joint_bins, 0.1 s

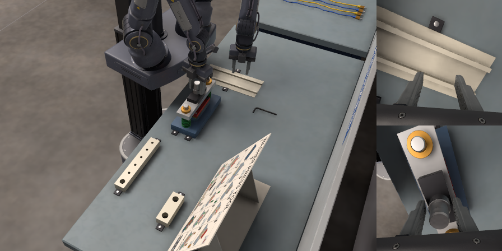R joints -43 28 -35 134 -9 26 113, 308 -156 149, 0 0 -100, 100 -6 0, 41. L joints -13 44 -1 127 -54 24 3, 339 122 72, -1 0 -100, 89 46 -1, 48. Torso joints 584. Base. Camera 975 -1068 1165, -42 53 -74, 79 61 0

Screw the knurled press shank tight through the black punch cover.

137 126 139 128 116 129 97 96 128 128 128 128 128 128 128 112 128 128 128 128
